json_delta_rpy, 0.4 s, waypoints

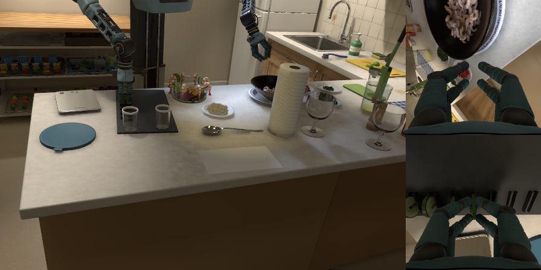R 348 -460 959, 0 0 -100, 85 -53 0, 3, tips 18 -9 131, 19 10 131, -19 11 131, -19 -8 132. L 511 308 1075, 57 12 -81, -80 -13 -58, 15, tips 19 16 131, 19 -15 131, -19 -16 131, -19 15 131. Base. Camera 1552 -1268 1570, -59 65 -47, 71 70 9

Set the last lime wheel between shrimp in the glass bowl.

{"right": {"position": {"x": 0.9, "y": 1.6, "z": 19.5}, "rotation": {"roll": 0.6, "pitch": 0.3, "yaw": 0.1}, "grip": 0.00, "thumb": {"thumb_x": 0.0, "thumb_y": 2.4, "thumb_z": -1.4}, "index": {"index_x": 0.0, "index_y": -3.5, "index_z": -1.5}, "middle": {"middle_x": 0.0, "middle_y": -4.0, "middle_z": -1.7}, "ring": {"ring_x": 0.0, "ring_y": 3.9, "ring_z": -2.6}}, "left": {"position": {"x": 0.2, "y": 0.0, "z": 0.0}, "rotation": {"roll": 0.0, "pitch": 0.0, "yaw": -0.4}, "grip": 0.14, "thumb": {"thumb_x": 0.0, "thumb_y": 0.3, "thumb_z": 0.2}, "index": {"index_x": 0.0, "index_y": -0.4, "index_z": -0.2}, "middle": {"middle_x": 0.0, "middle_y": -0.1, "middle_z": -0.1}, "ring": {"ring_x": 0.0, "ring_y": 0.4, "ring_z": -0.1}}, "base": {"forward": 0.4, "left": 0.0, "turn_left": 0.0}}
